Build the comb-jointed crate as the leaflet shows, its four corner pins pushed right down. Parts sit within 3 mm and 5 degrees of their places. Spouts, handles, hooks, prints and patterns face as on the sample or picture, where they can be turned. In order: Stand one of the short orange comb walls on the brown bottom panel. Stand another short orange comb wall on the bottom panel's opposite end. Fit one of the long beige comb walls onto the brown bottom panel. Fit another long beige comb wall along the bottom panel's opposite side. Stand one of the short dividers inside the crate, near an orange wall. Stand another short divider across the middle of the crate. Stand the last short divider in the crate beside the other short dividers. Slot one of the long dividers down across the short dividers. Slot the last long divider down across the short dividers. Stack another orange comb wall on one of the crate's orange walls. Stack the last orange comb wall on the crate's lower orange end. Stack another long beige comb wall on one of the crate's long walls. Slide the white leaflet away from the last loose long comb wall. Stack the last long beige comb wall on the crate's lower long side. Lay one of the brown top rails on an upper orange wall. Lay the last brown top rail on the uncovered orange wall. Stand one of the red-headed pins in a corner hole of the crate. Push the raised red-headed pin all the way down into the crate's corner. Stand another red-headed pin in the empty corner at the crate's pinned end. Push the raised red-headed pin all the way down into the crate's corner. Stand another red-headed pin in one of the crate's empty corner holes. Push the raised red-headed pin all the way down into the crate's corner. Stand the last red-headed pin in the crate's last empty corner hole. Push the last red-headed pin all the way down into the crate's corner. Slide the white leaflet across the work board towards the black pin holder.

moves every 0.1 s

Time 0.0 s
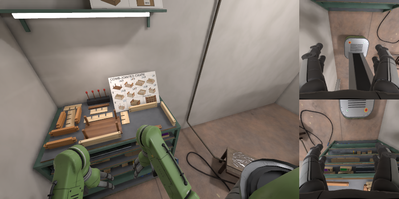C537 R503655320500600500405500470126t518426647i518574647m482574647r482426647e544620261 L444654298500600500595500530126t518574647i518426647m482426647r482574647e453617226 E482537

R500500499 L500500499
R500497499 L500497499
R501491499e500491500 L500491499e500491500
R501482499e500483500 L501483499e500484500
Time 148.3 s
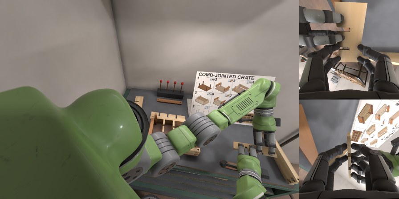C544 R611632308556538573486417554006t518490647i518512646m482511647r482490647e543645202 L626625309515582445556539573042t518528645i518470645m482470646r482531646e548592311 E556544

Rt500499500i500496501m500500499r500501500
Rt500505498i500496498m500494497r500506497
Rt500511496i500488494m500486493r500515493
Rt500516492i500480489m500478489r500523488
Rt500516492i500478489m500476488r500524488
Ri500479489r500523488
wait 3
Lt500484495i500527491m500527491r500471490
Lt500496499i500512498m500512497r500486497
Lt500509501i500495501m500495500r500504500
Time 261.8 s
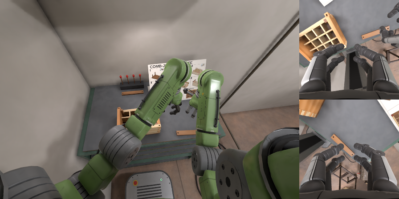C554 R566649341500600500563500577024t518480647i518520646m482520647r482480647e554614269 L528632334500600500594500467024t518520647i518480646m482480647r482520646e482592277 E494554

L499499498
hold
B500500504
B500501514
B501502528
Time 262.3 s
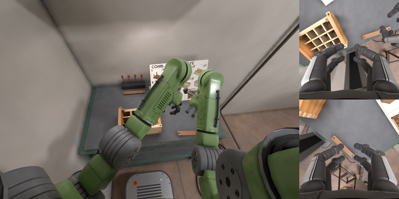C554 R565649341500600500563500577024t518480647i518520646m482520647r482480647e554614269 L528632334500600500594500467024t518520647i518480646m482480647r482520646e481592277 E494554

B501504542
R497499499 B501505555
B501506565
B501506571
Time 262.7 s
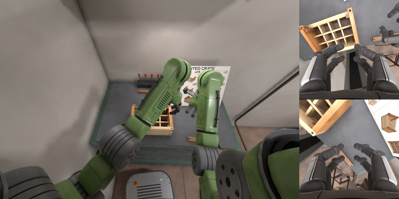C554 R565649340500600500563500577024t518480647i518520646m482520647r482480647e553614269 L528632334500600500594500467024t518520647i518480646m482480647r482520646e481592277 E494554

B501506574
B501506574
R500499498 B501506570
B500505563
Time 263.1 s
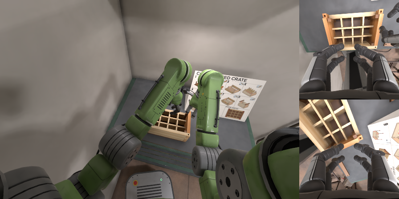C554 R566649340500600500563500577024t518480647i518520646m482520647r482480647e555614268 L528632334500600500594500467024t518520647i518480646m482480647r482520646e483592277 E494554

B500504553
B501503541
B501502527
B500501513
